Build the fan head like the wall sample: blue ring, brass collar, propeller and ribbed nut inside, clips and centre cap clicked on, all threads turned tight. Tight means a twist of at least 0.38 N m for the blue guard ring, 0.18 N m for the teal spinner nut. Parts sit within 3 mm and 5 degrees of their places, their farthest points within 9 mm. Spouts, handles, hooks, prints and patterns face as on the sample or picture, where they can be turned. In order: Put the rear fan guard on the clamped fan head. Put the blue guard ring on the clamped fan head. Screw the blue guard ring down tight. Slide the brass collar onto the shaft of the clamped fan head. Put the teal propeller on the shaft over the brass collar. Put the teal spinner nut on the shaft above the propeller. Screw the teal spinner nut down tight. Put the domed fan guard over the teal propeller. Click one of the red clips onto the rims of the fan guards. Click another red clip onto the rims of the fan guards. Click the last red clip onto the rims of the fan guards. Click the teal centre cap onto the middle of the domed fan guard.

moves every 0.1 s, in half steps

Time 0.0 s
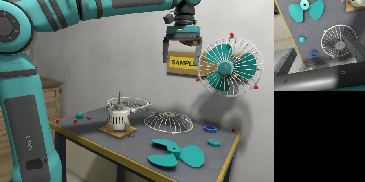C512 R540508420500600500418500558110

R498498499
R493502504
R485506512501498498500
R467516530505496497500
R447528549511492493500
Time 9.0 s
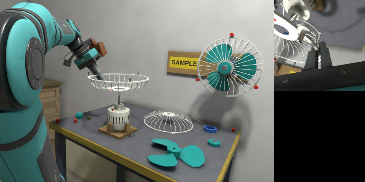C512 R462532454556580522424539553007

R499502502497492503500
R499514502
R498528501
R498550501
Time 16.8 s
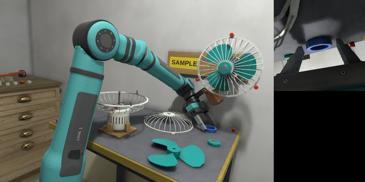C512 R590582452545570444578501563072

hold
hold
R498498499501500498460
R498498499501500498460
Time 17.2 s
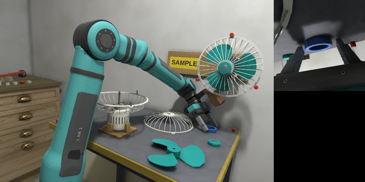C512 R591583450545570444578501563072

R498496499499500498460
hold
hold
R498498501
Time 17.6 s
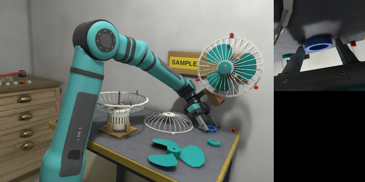C512 R591583450545569444578500563058

R498498501500500500460
R498498501500500500490
R496498501500500500490
R490492509500498500490
R482486519500494500500
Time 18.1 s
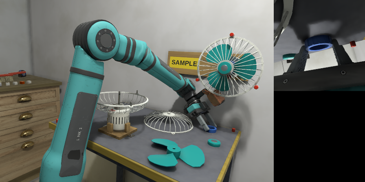C512 R591582451545569444578500563054

R476476533498484501500
R471466545497472503500
R466458552495462503500
R464450553494456502500
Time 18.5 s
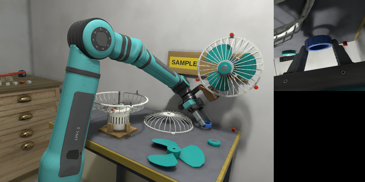C512 R587578457551569449569503573054

R456440551494454500500
R446432546496452499500
R425424537498452501500
R406420521501454502500
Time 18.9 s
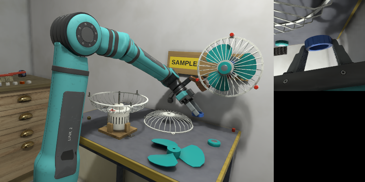C512 R578568466564567462547505588054

R391420502505458503500
R385422489507460502500
R384426475507464504500
R382428469508466506500
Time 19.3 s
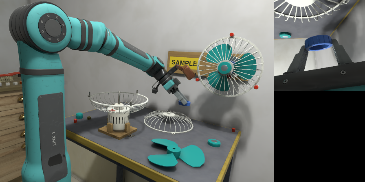C512 R560555465570569480524504597054

R382430463506466507500
R380434460505464505500
R378440456503464503500
R376446453502462501500
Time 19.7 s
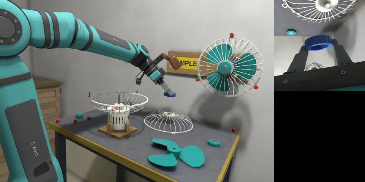C512 R543545459570571494507501600054

R376450453502462501500
R375452451502460501500
R373452451502460499500
R373454451502458499500
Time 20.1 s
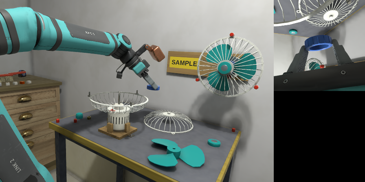C512 R519536450569571513482501598054

R371456452502458499500
R371462450502458499500
R371478450500456500500
R378498454500456500500
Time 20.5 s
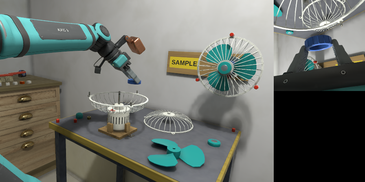C512 R498529442565570530458500591054

R406534465500464500500
R441568481500476500500
R473590493501488502500
R490596501
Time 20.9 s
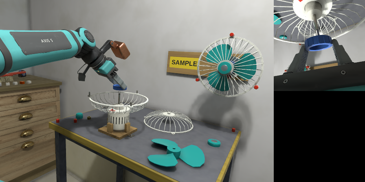C512 R486538437560569540444501583054

R496580501
R499558502
R498532501
hold
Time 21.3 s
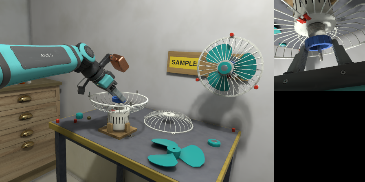C512 R485549437559570541443500582054

hold
R501500502
R501500502
hold
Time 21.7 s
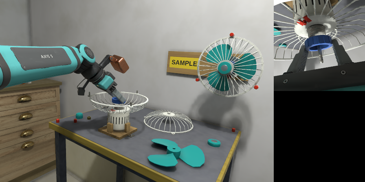C512 R485550437559570541443500582054

hold
hold
R501500502
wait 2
R501502502
R501504502
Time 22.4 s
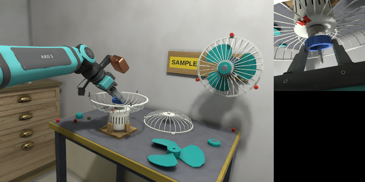C512 R485550437559570541443500582054

R501510502
R501516502
R501522502
R501524502499500498518
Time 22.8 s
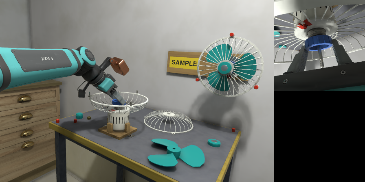C512 R485552437559570541443500582054

hold
hold
hold
R499500502501498502500
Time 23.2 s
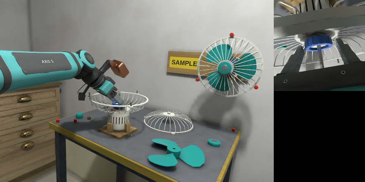C512 R486555437560569541443501582072

R499502502495496505500
R499502502490492511500
R498502501482488517500
R498502501477484523500
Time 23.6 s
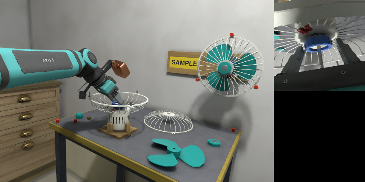C512 R485555437554574539440501580072

R496502501474482526500
R497502503472480526500
R497500503472480526500
R498500501472480526500
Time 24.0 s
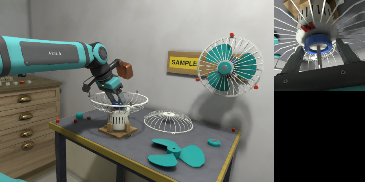C512 R485556437539587532431504573072

R498500499472480526500
R498500499472480528500
R498500499470480529500
R498498499470480529500
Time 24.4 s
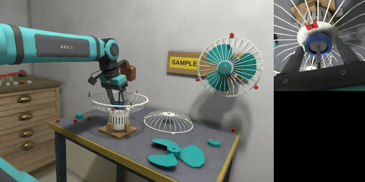C512 R484556437521596520423504563072

R499500496470480527500
R499498496472482526500
R499498496475484523500
R499496498480488518500
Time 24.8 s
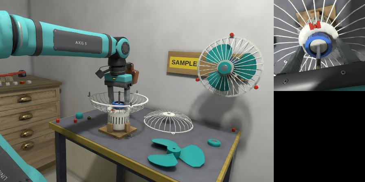C512 R484556437505600506416501554072

R499498498489492511500
R498498499
R498498499499498502500
hold
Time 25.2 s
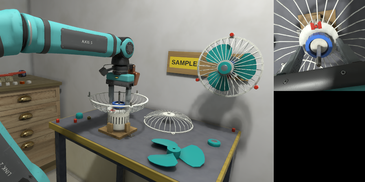C512 R484555436500600500414500551072

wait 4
R499498498
hold
hold
R499498498500494500494
R499500498500486500500
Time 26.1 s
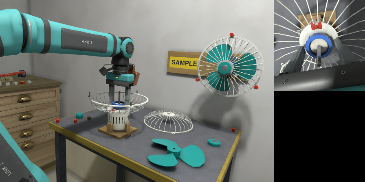C512 R484555436500600500413500549066

R499498498500472500500
R499498498500464500494
R499498498500476500500
R499500498500500500494
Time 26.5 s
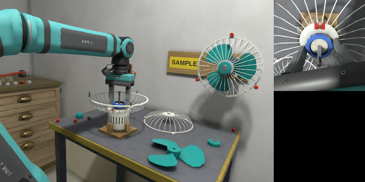C512 R484555436500600500406500535056

R499500498500550500500
R499500498500592500494
R498500499500622500500
R498500499500634500500
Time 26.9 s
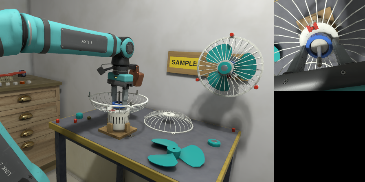C512 R484555436500600500428500569055

R498500499500636500500
R498500499500636500500
R498500499500636500500
R498500499500636500500
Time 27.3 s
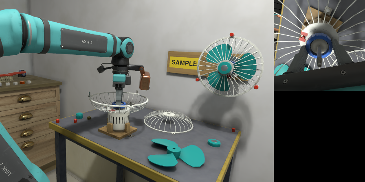C512 R484555436500600500508500600055

R498500499500636500500
R498500499500636500500
R498500499500638500500
R498500499500638500500
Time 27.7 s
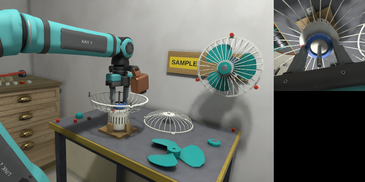C512 R484556436500600500570500571055

R498500499500636500500
R498500499500636500500
R498500499500636500500
R498500499500630500500
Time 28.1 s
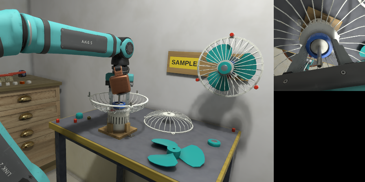C512 R484556436500600500600500490055

R498500499500592500500
R499500498500550500500
hold
hold
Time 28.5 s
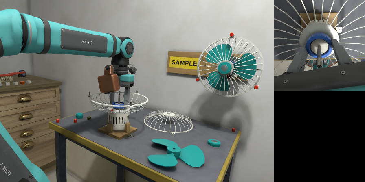C512 R484556436500600500592500460055

hold
hold
R498500499500492500511
R498500499500480500500
R500500500500442500500
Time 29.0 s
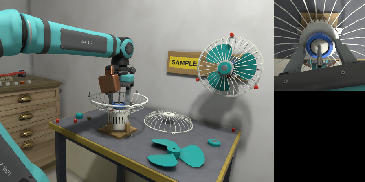C512 R484556436500600500594500466066

R500498500500402500500
R500498500500372500500
R499498498500362500500
R499498498500358500500
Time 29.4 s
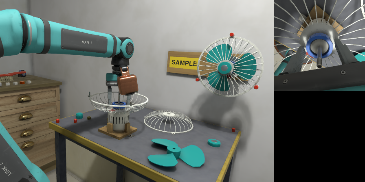C512 R484556436500600500594500535066

R500498500500358500500
R500498500500358500500
R500498500500358500500
R499498498502358499500
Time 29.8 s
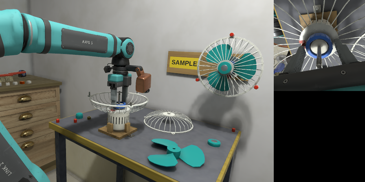C512 R484556436500600499538501593066

R498498499502358499500
R498498499502358499500
R498500499500358500500
R500500500500358500500
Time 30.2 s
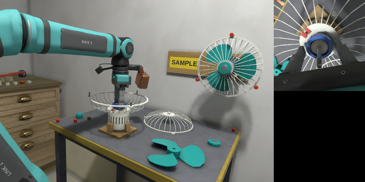C512 R484556436500600500457500590066

R500500500500358500500
R500498500502358499500
R499498498502358499500
R499498498500358500500
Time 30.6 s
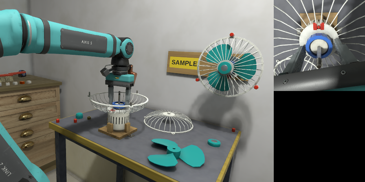C512 R484556436500600500405500530066

R499498498500358500500
R500498500500358500500
R500498500501358502500
R500498500500358500500
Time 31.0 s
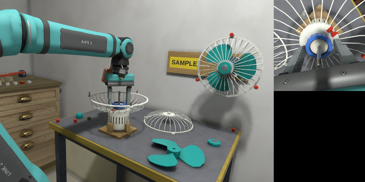C512 R484556436500600500413500450066

R500500500500358500500
R499500498500358500500
R499500498500358500500
R499498498498358501500
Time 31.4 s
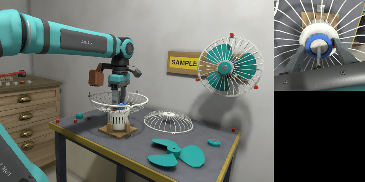C512 R484556436500600501478501402066

R500498500498356501500
R500498500498356501500
R500498500500366500494
R499498498500410500500
